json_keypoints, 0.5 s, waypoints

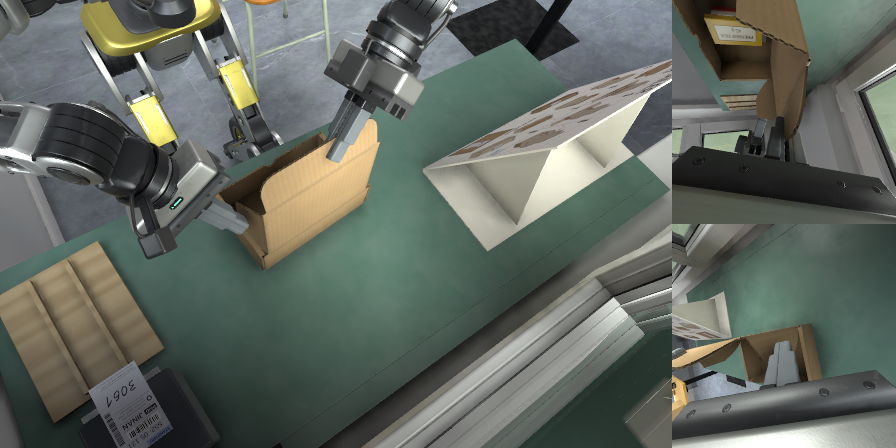R 552 -143 151, 32 49 -81, 6 -86 -50, 0. L 562 -1 222, 26 -71 -66, 95 6 31, 2. Base. Camera 788 -218 663, -29 32 -90, 58 81 11
{"right": {"points": [513.0, -202.2, 247.6, 551.4, -134.5, 155.7, 552.6, -151.8, 145.7]}, "left": {"points": [530.7, 83.7, 301.2, 572.5, -0.4, 225.6, 551.2, -1.8, 218.8]}, "base": [0.0, 0.0, 0.000]}

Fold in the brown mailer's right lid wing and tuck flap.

{"right": {"points": [485.9, -142.2, 242.3, 548.5, -90.0, 153.7, 549.9, -108.8, 145.9]}, "left": {"points": [532.4, 83.0, 294.7, 574.5, 0.0, 218.3, 555.5, -1.6, 212.2]}, "base": [0.0, -0.1, 0.000]}
